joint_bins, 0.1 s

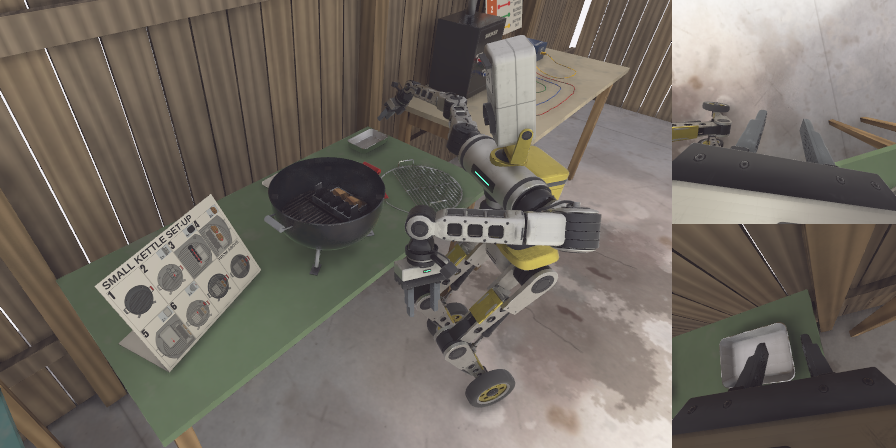R joints 99 119 -101 42 -69 54 -19, 63 -864 852, 42 -43 -80, -86 -46 -21, 47. L joints -39 137 42 92 -71 91 -58, 460 345 1009, 0 31 -95, 100 0 0, 47. Torso joints 316. Base. Camera 824 880 1773, -22 -73 -64, -96 29 0

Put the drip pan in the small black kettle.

136 128 116 130 129 121 129 71 128 128 128 128 128 128 128 110 128 128 128 128
